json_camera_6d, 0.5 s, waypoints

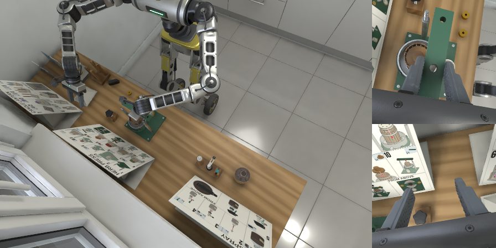R -560 -112 1087, -18 76 62, -85 -43 29, 62. L -248 -71 1058, -36 1 93, 55 -80 22, 30. Base. Camera 1128, -13 -35 -93
{"right": {"position": [-0.560, -0.112, 1.087], "rotation": [-0.487, 0.480, -0.729, -0.855, -0.434, 0.286], "gripper": 0.062}, "left": {"position": [-0.248, -0.071, 1.058], "rotation": [-0.750, -0.595, -0.288, 0.553, -0.804, 0.219], "gripper": 0.030}, "base": [0.000, 0.000, 0.000]}

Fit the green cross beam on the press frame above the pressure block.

{"right": {"position": [-0.560, -0.113, 1.087], "rotation": [-0.488, 0.480, -0.729, -0.855, -0.434, 0.286], "gripper": 0.062}, "left": {"position": [-0.274, -0.059, 1.065], "rotation": [-0.751, -0.595, -0.288, 0.552, -0.804, 0.220], "gripper": 0.020}, "base": [0.000, 0.000, 0.000]}
